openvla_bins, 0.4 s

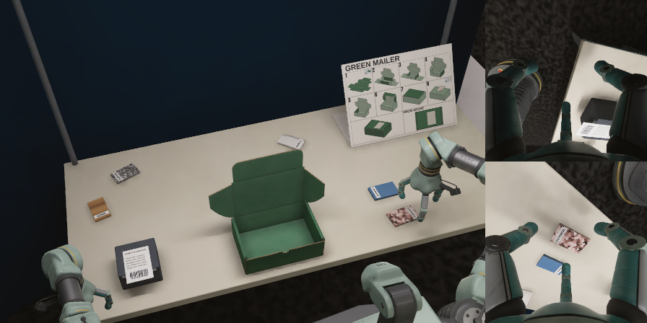R 543 129 1717, 5 70 71, -94 28 -21, 96, tips 0 -56 146, 48 28 147, -49 28 147. L -416 410 1496, 5 70 71, -84 -35 41, 97, tips 0 57 147, 49 -28 147, -49 -28 146. Base. Camera 1409, -4 -71 -70

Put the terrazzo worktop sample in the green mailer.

115 142 160 128 127 127 173 128 128 128 128 128 128 128 128 128 128 128 128 128 128 128 174 128 128 128 128 128 128 128 128 128 128 128 128
